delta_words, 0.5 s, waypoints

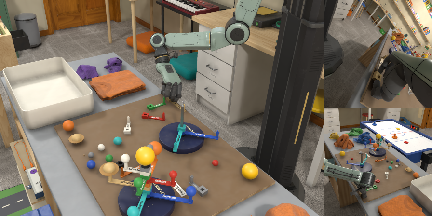R 30 768 1296, -15 98 -15, 52 -5 -85, 12, tips 22 34 129, 23 78 130, 8 53 90, -13 48 80. Base. Camera 1543, 0 53 85, 100 0 0

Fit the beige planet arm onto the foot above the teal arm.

R up 8 tipaway 0 close 12t501506498i501493498m500499492r500500494
